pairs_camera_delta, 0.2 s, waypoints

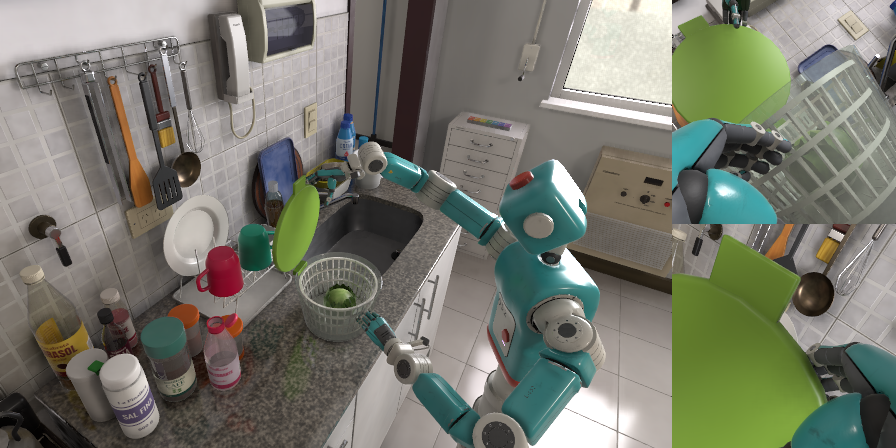R -50 -65 988, -45 88 14, -89 -46 6, 53, tips 10 0 82, 14 65 82, 3 62 83, -8 63 80, -18 62 71. L 87 237 970, -27 14 95, 48 88 1, 51, tips 10 0 82, 14 -61 83, 3 -61 83, -8 -62 80, -18 -62 71. Camera 818, 3 -83 -56

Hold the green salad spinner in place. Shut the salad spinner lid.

R: position x=+33 y=+10 z=-8 rotation rx=+2.3 ry=-2.6 rz=-5.2 grip=-1 thumb thumb_x=+0 thumb_y=+0 thumb_z=+0 index index_x=+0 index_y=-4 index_z=+1 middle middle_x=+0 middle_y=+0 middle_z=+0 ring ring_x=+0 ring_y=+0 ring_z=+0 little little_x=+0 little_y=+1 little_z=+0 | L: position x=+0 y=+0 z=+0 rotation rx=+0.0 ry=+0.0 rz=-0.1 grip=+1 thumb thumb_x=+0 thumb_y=+0 thumb_z=+0 index index_x=+0 index_y=+0 index_z=+0 middle middle_x=+0 middle_y=-1 middle_z=+0 ring ring_x=+0 ring_y=+0 ring_z=+0 little little_x=+0 little_y=-2 little_z=-1
